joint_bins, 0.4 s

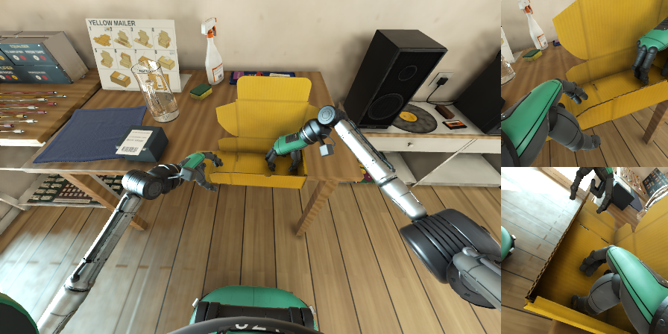R joints 48 22 -37 75 71 -82 -57, 530 -80 767, -7 0 -100, 9 100 -1, 44, tips 15 17 125, 24 77 125, 6 75 124, -10 40 66, -22 39 59. L joints -1 26 -8 122 33 -53 25, 471 133 790, 14 -48 -87, -98 3 -17, 68, tips 15 -5 125, 24 -88 126, 6 -89 125, -10 -41 66, -22 -39 59. Torso joints 218. Base. Head 3 43. Camera 145 4 1260, 61 4 -79, 5 -100 -1

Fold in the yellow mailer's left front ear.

128 128 128 128 128 128 128 131 127 128 128 128 128 128 128 130 129 128 128 128 128 128 128 165 121 118 107 128 113 131 182 128 128 128 128 128 128 128 128 128 128 128 128 128 128 128 128 128 128 128 128 128
